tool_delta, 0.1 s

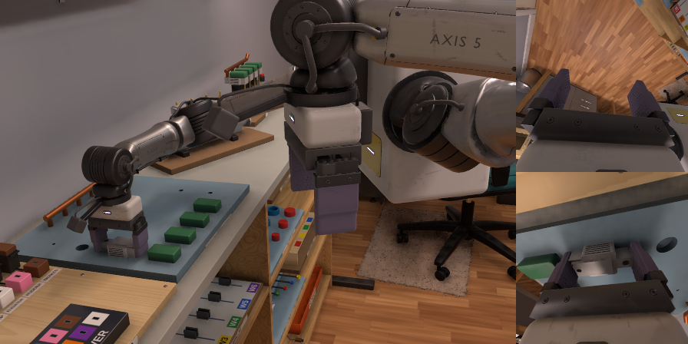R -304 540 992, 0 100 0, -95 0 30, 82. L 52 237 518, 0 100 0, -16 0 99, 94. Base. Camera 1476, -2 37 93, 100 5 0

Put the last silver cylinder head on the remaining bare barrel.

R497501488500500504490 L500500500
